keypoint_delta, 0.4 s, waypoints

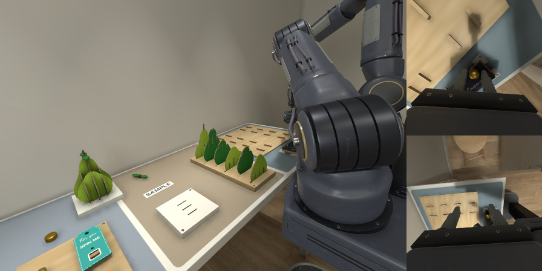R 472 137 937, 0 100 0, 67 0 -74, 67. L 406 315 794, 0 100 0, 99 0 -14, 33. Base. Camera 343, -3 32 95, 100 8 0

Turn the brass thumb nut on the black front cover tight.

R500500500 L500499500486501543514501456 B500500500
